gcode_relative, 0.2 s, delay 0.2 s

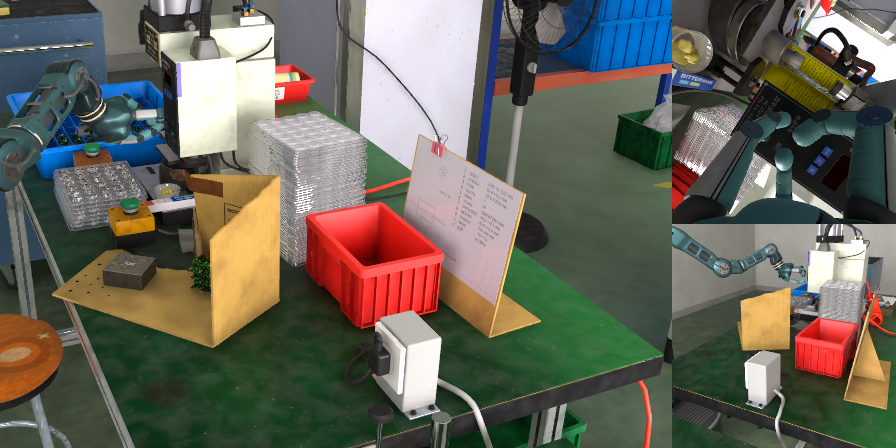R 617 453 212, 89 33 -31, 30 11 95, 10, tips 0 1 152, 17 10 113, -17 10 113. Camera 142 -1334 885, 40 80 -44, 90 -44 3

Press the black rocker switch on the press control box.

G91 G1 X2.4 Y0.2 Z-0.2 A0.0 B0.0 C0.0 S10.0
